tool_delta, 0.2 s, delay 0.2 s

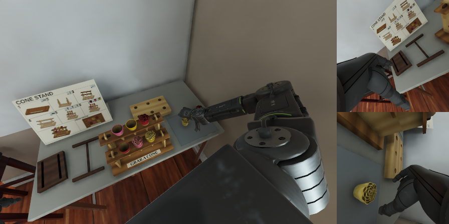R 109 670 498, 18 83 53, -95 -1 32, 43, tips 12 1 105, 13 77 106, 5 36 62, -8 33 56, -18 33 49. L -471 512 -6, 0 100 0, 57 0 -82, 81, tips 13 10 103, 18 -89 104, 3 -89 105, -11 -90 102, -24 -88 86. Base. Head -34 52. Camera 775, 0 78 62, 100 0 0

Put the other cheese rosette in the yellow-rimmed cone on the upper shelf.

R509492522500498500501t500500500i500499500m500500500r500500500l500500500 L500500500500500500500 B500500500 E501500
